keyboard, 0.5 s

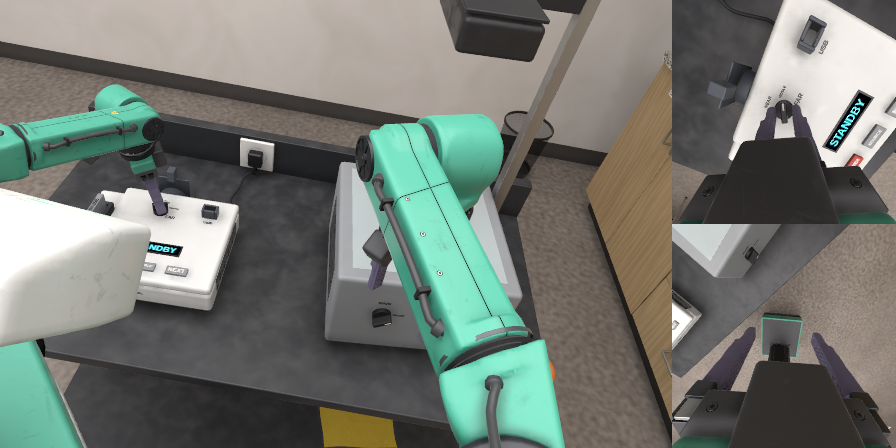R 146 492 380, 0 100 0, 62 0 -79, 80. L -261 738 776, 15 99 7, 42 0 -91, 22. Camera 1642, 9 69 72, 99 -13 0

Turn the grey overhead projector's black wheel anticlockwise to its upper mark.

L> a3 r22 s2 z42
